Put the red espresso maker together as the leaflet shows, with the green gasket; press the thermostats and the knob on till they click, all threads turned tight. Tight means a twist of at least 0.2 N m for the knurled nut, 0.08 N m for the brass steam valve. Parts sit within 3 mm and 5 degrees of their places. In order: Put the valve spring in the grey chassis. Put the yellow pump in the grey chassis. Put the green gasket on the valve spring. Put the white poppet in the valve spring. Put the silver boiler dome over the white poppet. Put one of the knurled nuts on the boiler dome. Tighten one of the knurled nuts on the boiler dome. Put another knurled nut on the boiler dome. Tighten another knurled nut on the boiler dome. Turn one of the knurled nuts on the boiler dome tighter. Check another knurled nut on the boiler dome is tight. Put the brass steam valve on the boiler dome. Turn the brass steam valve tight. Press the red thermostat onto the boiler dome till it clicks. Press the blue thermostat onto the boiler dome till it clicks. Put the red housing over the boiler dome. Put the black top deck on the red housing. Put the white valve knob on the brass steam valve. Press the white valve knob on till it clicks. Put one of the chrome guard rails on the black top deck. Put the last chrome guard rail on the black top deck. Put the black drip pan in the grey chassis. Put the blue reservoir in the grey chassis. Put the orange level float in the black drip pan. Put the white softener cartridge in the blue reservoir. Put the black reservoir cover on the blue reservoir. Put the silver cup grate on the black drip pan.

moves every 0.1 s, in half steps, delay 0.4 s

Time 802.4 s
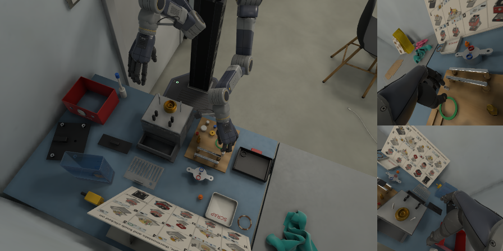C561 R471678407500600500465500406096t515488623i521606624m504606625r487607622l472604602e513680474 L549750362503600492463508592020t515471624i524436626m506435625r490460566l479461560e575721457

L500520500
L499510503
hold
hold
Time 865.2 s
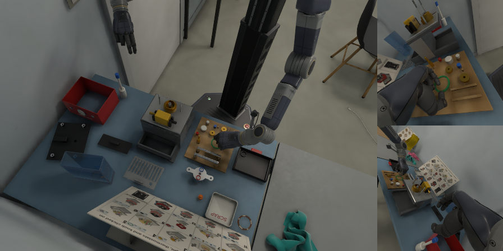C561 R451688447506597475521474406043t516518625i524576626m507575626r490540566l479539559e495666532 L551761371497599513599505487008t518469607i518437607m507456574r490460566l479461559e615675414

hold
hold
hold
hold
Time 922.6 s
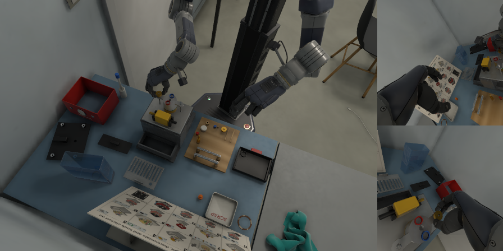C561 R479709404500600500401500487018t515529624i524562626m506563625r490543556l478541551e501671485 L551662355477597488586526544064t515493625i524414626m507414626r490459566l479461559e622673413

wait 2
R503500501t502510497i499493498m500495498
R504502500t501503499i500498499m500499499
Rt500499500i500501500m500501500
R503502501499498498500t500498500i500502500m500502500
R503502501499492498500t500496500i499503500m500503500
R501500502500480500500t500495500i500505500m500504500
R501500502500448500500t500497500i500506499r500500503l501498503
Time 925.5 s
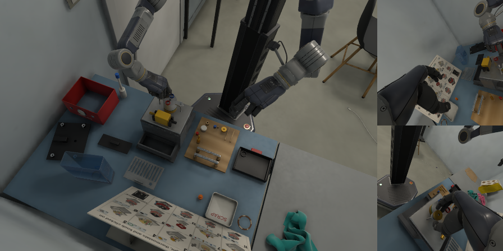C561 R480709403500600500600500509030t514524624i524569626m506569625r490540566l479539559e476643467 L551662355477597488586526544064t515493625i524414626m507414626r490459566l479461559e622673413

hold
R501500502
R502500503
R500500504
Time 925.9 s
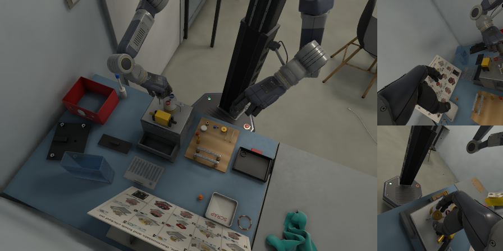C561 R479709404501600500599499513030t514524624i524569626m506569625r490540566l479539559e476643466 L551662355477596488586526544064t515493625i524414626m507414626r490459566l479461559e622673413

R500500504
hold
hold
Rt501504501i500493500m501495500
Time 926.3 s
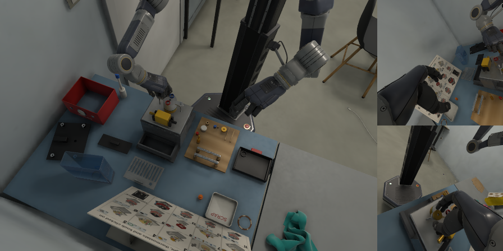C561 R480709404501600500599499513030t514524624i524569626m506569625r490540566l479539559e476643466 L551662355477597488586526544064t515493625i524414626m507414626r490459566l479461559e622673413

hold
Rt501505500i500493500m500495500
R500498504498502501500t500506500i500498500m500494500
R499498503498508501500t500501499i499498499m500494500
R501500502500520500500m500494500
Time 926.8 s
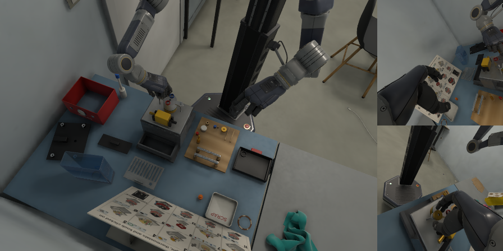C561 R479710404501600500599499513024t515527625i524565626m507566626r490540566l479539559e476643466 L551662355477597488586526544064t515493625i524414626m507414626r490459566l479461559e622673413

R500500504501552502500t501506498i499493498m500498498
R498500505501584502500t501512497i499492498m499497497r500500498l500500499e490552591
R499500507500598500500t502515496i499492498m500497497r500500497l501500497
R501498506499600498500t503515497i499491498m500495498
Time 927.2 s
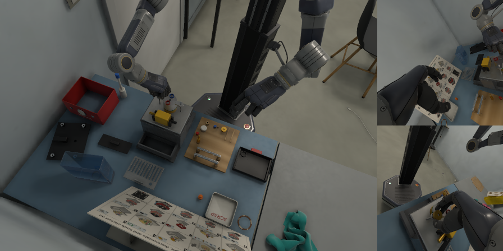C561 R480709403500600500600500508021t515528625i524564626m507562626r490540566l479539559e476645469 L551662355477597488586526544064t515493625i524414626m507414626r490459566l479461559e622673413

R501498506499600498500t505516496i498490497r500500497
R503500505500600500500m499494498r500500497l500500498
R505500504500600500500t506515496i498489497m499493497l500500498e561550559
R506500503500600500500r500500497l500500498
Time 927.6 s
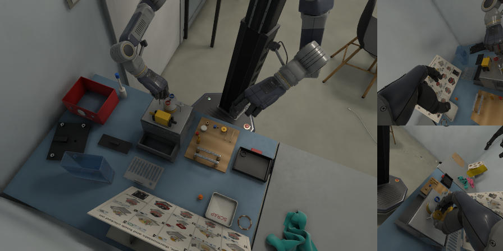C561 R479710404500600500580500440018t512529624i524563626m506561625r490540563l479539557e477657490 L551662355477597488586526544064t515493625i524414626m507414626r490459566l479461559e622673413

R506500503500600500500l500501498
R508500502500600500500t506515496r500501497l500501498
R507500501501600502500
R507500501501600502500
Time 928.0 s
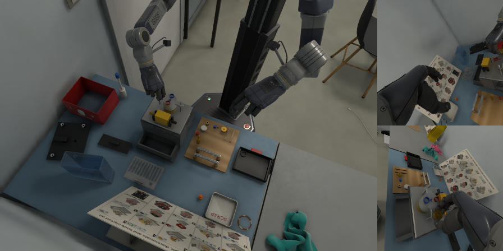C561 R479710404500600500516500401017t512530624i525563626m506561625r490540560l479540554e491669503 L551662355477597488586526544064t515493625i524414626m507414626r490459566l479461559e622673413

R509500500501600502500t507516496r499501498l500501499
R508500498500598500500
R505498497500598500500e472480426
R507498496501594502500
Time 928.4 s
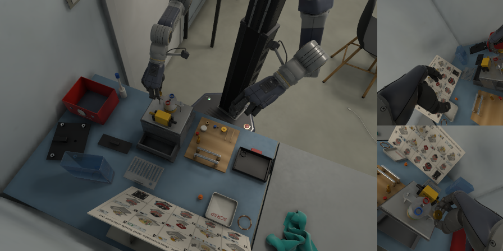C561 R479710404501600500451500413017t512530624i525562626m506561625r490541558l479541552e504675502 L551662355477597488586526544064t515493625i524414626m507414626r490459566l479461559e622673413

R507498496501558502500t508516495m500495498r500501499l500500499
R507496496501520502500
hold
R504498495500498500500
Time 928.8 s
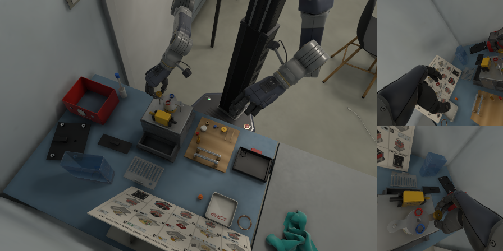C561 R479710404501600500404501470017t512529624i525562626m506560625r490542556l478542551e501672488 L551662355477597488586526544064t515493625i524414626m507414626r490459566l479461559e622673413

R504498495
R503498501500500500500
Rt509516496i497488496r500501500
hold
